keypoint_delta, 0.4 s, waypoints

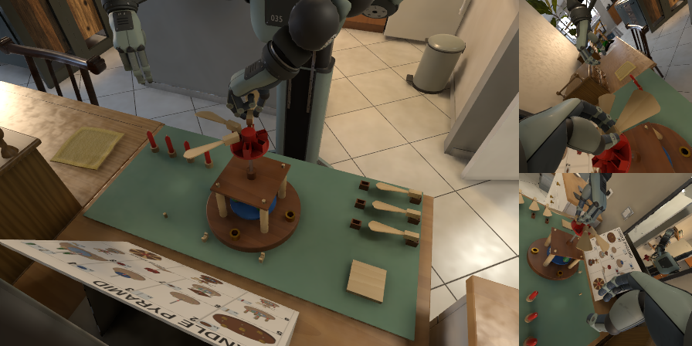R -248 344 589, 0 100 0, 24 0 -97, 31, tips 13 18 105, 20 61 105, 5 61 105, -9 34 56. L -26 363 475, -1 100 6, 100 1 -5, 8, tips 13 -29 104, 20 -49 106, 6 -50 105, -8 -36 48. Base. Camera 646, -2 75 66, 100 2 0

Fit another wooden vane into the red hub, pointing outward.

R500500500t499499500i500501500m500501500r500500500 L500509499493499501508500500t501489497i500506498m499504498r500501501 B500500500
